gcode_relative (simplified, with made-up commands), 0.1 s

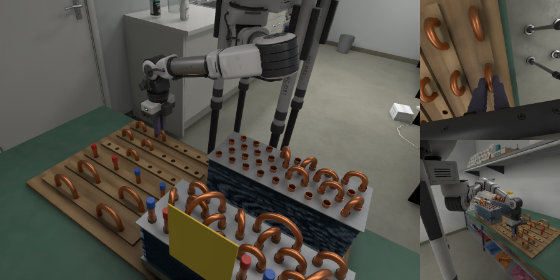R 550 -123 59, 0 -1 -100, -100 -1 0, 12. Base. Camera 1113 415 596, -69 -41 -59, -55 83 7

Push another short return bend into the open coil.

G91 G1 X1.6 Y8.7 Z12.8 A0.0 B0.0 C1.7 S0.0
